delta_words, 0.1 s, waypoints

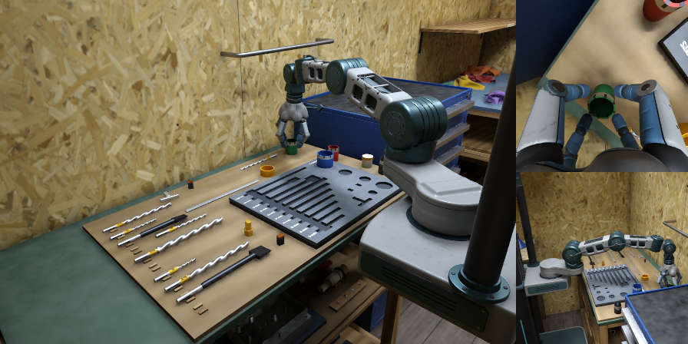R 113 502 1376, -4 99 10, -73 4 -68, 60, tips 0 -40 157, 39 0 157, 0 39 157, -38 0 157. Base. Camera 567, -1 42 91, 100 3 0

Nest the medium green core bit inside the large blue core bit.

R down 4 tipaway 1 open 2t500499500i501500501m500501501r498500501 B500500500
